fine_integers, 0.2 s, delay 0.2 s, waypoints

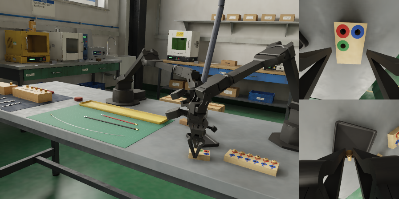R 295 126 882, 21 30 -93, 36 86 36, 13. L 461 196 841, 0 -3 -100, 93 36 -1, 66. Camera 1227 510 1201, -81 -54 -23, -57 82 6
29482,12560,88173,6059,28852,5135,1314,46096,19554,84148,17702,25694,-344,6588

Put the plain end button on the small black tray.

29610,13253,85673,6160,28876,5265,375,45529,20373,88148,17544,25680,-354,6587
